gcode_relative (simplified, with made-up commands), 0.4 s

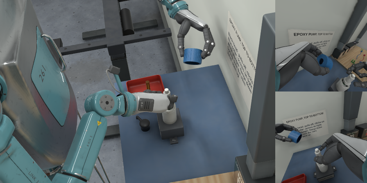R 405 12 162, 39 69 -61, 86 -50 -1, 15, tips 16 25 125, 15 68 125, 7 43 68. L 510 116 211, -28 -77 -57, -94 35 0, 45, tips 15 -16 124, 22 -76 126, 4 -76 125. Camera 337 -719 955, -1 70 -72, 98 -12 -13

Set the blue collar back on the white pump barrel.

T1 G91 G1 X-7.5 Y-17.7 Z10.9 A0.0 B0.0 C1.0 S16.3
T1 M100 (middle) -1.0 0.0 2.4
T2 G91 G1 X-11.9 Y-11.8 Z5.5 A6.8 B0.2 C5.4 S29.9
